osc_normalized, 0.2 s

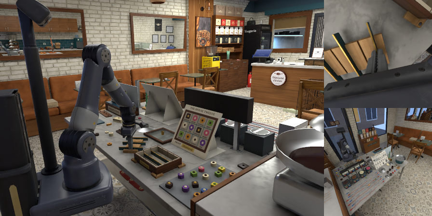R 337 222 31, 0 0 -100, -54 -84 0, 3. Base. Camera 19 -913 561, 40 88 -26, 91 -42 -3

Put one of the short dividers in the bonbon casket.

[0.003, -0.001, -0.003, 0.000, 0.000, 0.000, 1.00, 0.000, 0.000, 0.000]
